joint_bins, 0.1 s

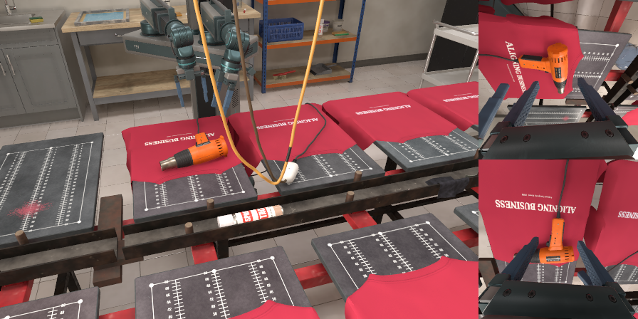R joints -52 61 101 5 -89 7, 383 289 193, -6 6 -100, -70 71 9, 80. L joints 44 2 21 18 -87 -80, 416 421 204, 26 -19 -95, 58 81 0, 80. Torso joints 741. Camera 1366 1064 741, -72 -43 -55, -50 87 -2

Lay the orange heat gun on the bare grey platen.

128 128 128 129 128 128 255 128 128 128 128 128 128 255 128
